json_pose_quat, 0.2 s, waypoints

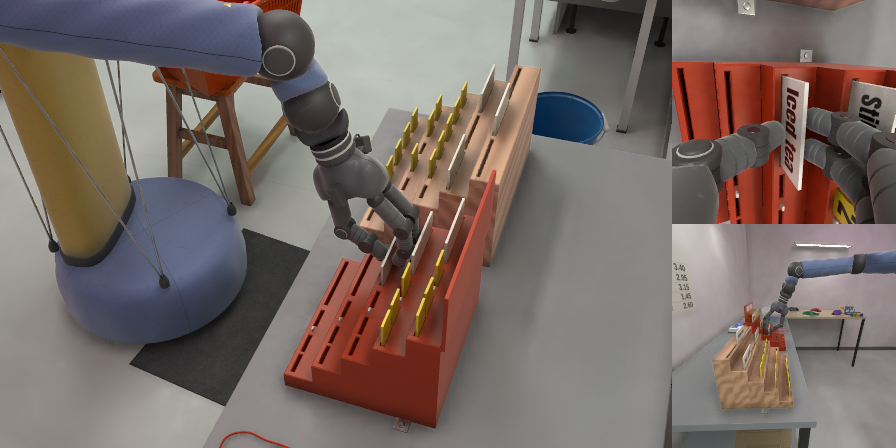R 807 -743 133, 39 -7 -92, 90 -20 39, 14, tips 0 -10 176, 15 26 178, -15 27 178. Base. Camera 938 -1644 1054, -16 71 -69, 98 18 -4
{"arm": {"position": [0.807, -0.743, 0.133], "rotation": [0.152, 0.763, 0.614, 0.130], "gripper": 0.014, "thumb": [0.000, -0.010, 0.176], "index": [0.015, 0.026, 0.178], "middle": [-0.015, 0.027, 0.178]}, "base": [0.000, 0.000, 0.000]}

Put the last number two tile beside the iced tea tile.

{"arm": {"position": [0.807, -0.743, 0.138]}}
